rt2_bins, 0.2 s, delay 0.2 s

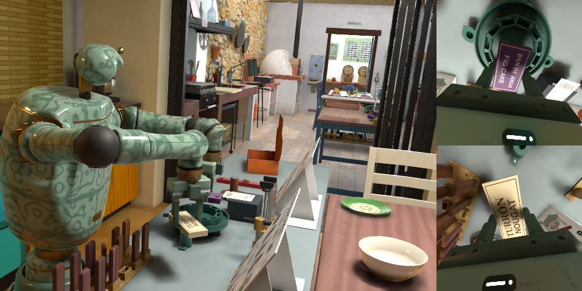R 501 -164 917, 0 0 -100, 79 62 0, 56. L 507 74 915, -2 1 -100, 0 100 1, 56. Base. Camera 763 -1246 1372, -17 96 -21, 98 19 7

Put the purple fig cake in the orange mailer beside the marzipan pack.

0 128 128 128 128 128 128 131 128 128 128 128 128 128 130 131 148 129
